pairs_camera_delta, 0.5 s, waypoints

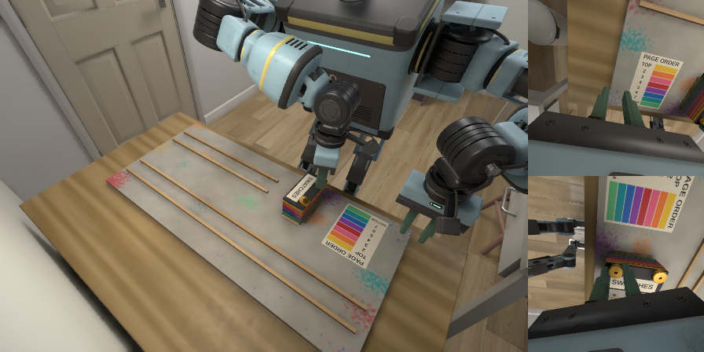R 139 8 653, 1 70 71, -27 69 -68, 22. L 293 108 526, 0 70 72, -79 -44 43, 24. Base. Camera 561, -2 -70 -72

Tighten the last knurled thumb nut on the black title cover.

R: position x=+0 y=+0 z=+0 rotation rx=-0.6 ry=+0.2 rz=+0.1 grip=-5 | L: position x=+0 y=+0 z=+0 rotation rx=+0.1 ry=-0.2 rz=-0.3 | base forward=+0 left=+0 turn_left=+0.0
